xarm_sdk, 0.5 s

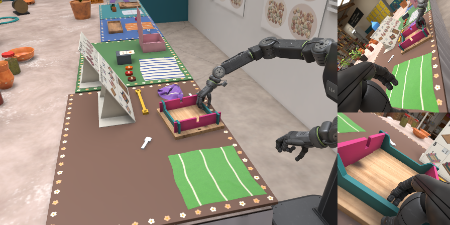R 523 -475 43, -1 20 -98, 99 13 2, 26, tips 12 20 105, 20 59 106, 6 59 106, -8 34 54, -18 32 49. L 470 188 231, 10 -15 -98, -57 81 -18, 44, tips 13 -11 105, 20 -67 105, 5 -68 105, -8 -34 55, -19 -34 49. Base. Camera 1014 822 851, -18 -83 -52, -97 23 -2
right.set_servo_cartesian([523.1, -474.7, 43.0, 179.1, -11.8, 97.5])
right.set_gripper_position(275)
right.move_thumb(12.5, 20.0, 105.0)
right.move_index(20.1, 58.6, 105.8)
right.move_middle(5.8, 58.8, 105.7)
right.move_ring(-8.1, 33.6, 54.0)
right.move_little(-17.6, 32.2, 48.9)
left.set_servo_cartesian([470.2, 187.5, 231.1, -169.8, 0.0, -144.9])
left.set_gripper_position(466)
left.move_thumb(12.9, -10.7, 104.6)
left.move_index(20.1, -67.4, 105.2)
left.move_middle(5.3, -67.6, 104.9)
left.move_ring(-8.4, -33.7, 55.2)
left.move_little(-18.5, -33.6, 49.1)
base.move(0.0, 0.0, 0.0)

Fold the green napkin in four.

right.set_servo_cartesian([518.8, -456.5, 121.1, 178.4, -11.7, 100.8])
right.set_gripper_position(277)
right.move_thumb(12.7, 20.4, 105.0)
right.move_ring(-8.2, 33.8, 55.0)
right.move_little(-17.8, 33.3, 50.1)
left.set_servo_cartesian([470.3, 187.6, 231.1, -169.8, 0.0, -144.9])
left.set_gripper_position(469)
left.move_thumb(12.7, -10.9, 104.6)
left.move_index(20.0, -67.5, 105.2)
left.move_ring(-8.5, -34.1, 54.5)
left.move_little(-18.5, -33.8, 48.6)
base.move(-0.2, 0.1, 0.0)
